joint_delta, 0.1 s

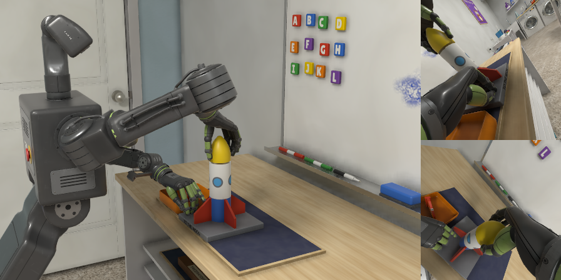R joints 122 36 -110 119 -104 61 -108, 456 -65 237, 0 1 -100, 95 30 1, 58, tips 14 10 125, 21 83 125, 4 84 126, -12 76 122, -27 78 109. L joints 34 47 -63 119 66 -25 -18, 378 4 40, 18 -47 -86, -29 81 -50, 0, tips 15 -47 121, 22 -53 126, 4 -50 125, -12 -51 122, -28 -90 109. Torso joints 426. Base. Camera -184 -1321 643, 42 87 -25, 90 -44 -1

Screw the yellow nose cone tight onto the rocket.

R526400489481507653793485t501514499i499490499m500492498r500498500l500500500 L497497496494497498498501t500501500i499510497m500503499r500504500l500500500 T499 B500500500
